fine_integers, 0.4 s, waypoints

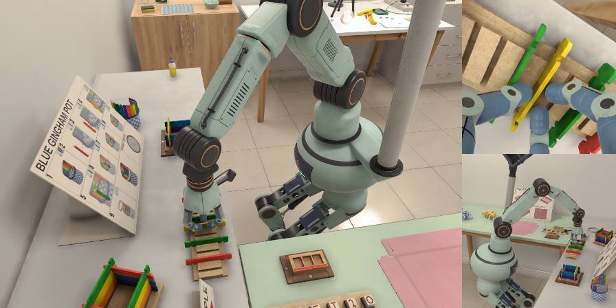R 438 261 41, 0 -1 -100, 7 100 -1, 15, tips 0 -16 146, 13 8 146, -13 8 146. Base. Camera 481 720 674, -18 -73 -66, -97 23 1
43834,26144,4114,-1059,-31380,107,1509,0,-1577,14637,1324,795,14628,-1314,810,14614,0,0,0

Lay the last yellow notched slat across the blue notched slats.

43809,26163,3437,-1058,-31391,110,1510,0,-1577,14642,1341,799,14631,-1264,772,14597,-19,-7,0
